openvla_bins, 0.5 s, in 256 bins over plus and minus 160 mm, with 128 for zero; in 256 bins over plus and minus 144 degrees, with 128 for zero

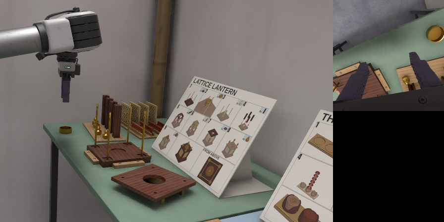R -345 -49 1249, -9 98 20, -32 -22 92, 66. Base. Camera 420, 9 -97 -22

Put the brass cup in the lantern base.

104 144 215 128 128 128 153 128 128 128
